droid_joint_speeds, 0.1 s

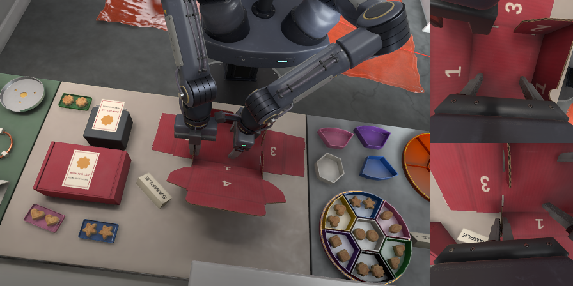R joints 7 38 3 101 -45 31 34, 531 -249 54, 27 -3 -96, 8 100 -1, 4. L joints -14 71 30 75 -47 53 -35, 486 -129 16, -2 -20 -98, -100 10 0, 83. Torso joints 385. Base. Camera 860 -251 811, -42 7 -90, 2 100 7

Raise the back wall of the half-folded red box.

[-0.01, 0.13, -0.09, 0.00, -0.08, -0.15, 0.08, 0.95, 0.00, 0.00, 0.00, 0.00, 0.00, 0.00, 0.00, 0.24, -0.001, 0.000, 0.000, 0.00]
